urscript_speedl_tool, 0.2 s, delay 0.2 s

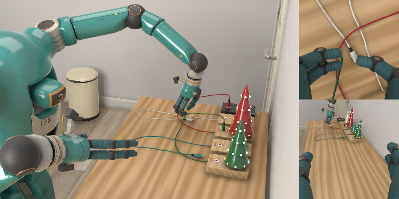R -95 522 815, 58 35 73, 81 -17 -57, 126, tips 0 -75 146, 12 74 147, -12 74 147. L 149 799 1481, -13 97 20, 67 -6 74, 23, tips 0 20 130, 12 -19 131, -12 -19 131. Base. Camera 846, 0 45 89, 100 -1 0

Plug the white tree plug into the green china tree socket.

speedl(in_tool([0.000, 0.000, 0.000, 0.00, 0.00, 0.00]), a=5) # right
rq_move(0) # right
set_thumb([0.000, 0.000, 0.000]) # right
set_index([0.000, 0.000, 0.000]) # right
set_middle([0.000, 0.000, 0.000]) # right
speedl(in_tool([-0.017, 0.021, 0.039, 0.22, 0.16, -0.42]), a=5) # left
rq_move(210) # left
set_thumb([0.000, 0.000, 0.000]) # left
set_index([0.000, 0.000, 0.000]) # left
set_middle([0.000, 0.000, 0.000]) # left
set_base([0.000, 0.000, 0.00])
